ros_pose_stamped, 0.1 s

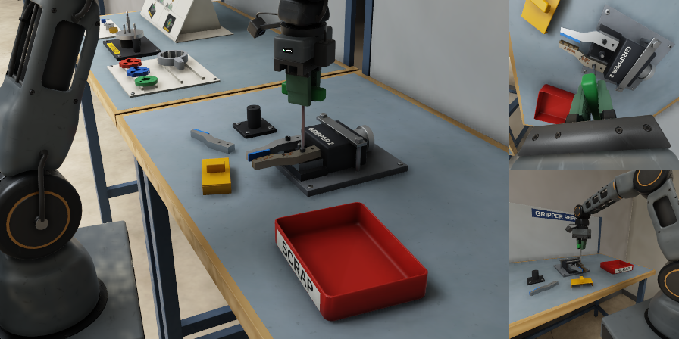R 487 160 158, 0 1 -100, 75 66 1, 15. Base. Camera 177 -724 509, 22 86 -46, 96 -26 -3
pose: {position: {x: 0.4872, y: 0.1605, z: 0.1581}, orientation: {x: -0.411, y: -0.912, z: -0.005, w: 0.001}}
gripper: {position: 0.0152}
base: {forward: 0.0000, left: 0.0000, turn_left: 0.000}

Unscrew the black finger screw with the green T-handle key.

pose: {position: {x: 0.4880, y: 0.1607, z: 0.1570}, orientation: {x: -0.161, y: -0.987, z: -0.001, w: 0.000}}
gripper: {position: 0.0000}
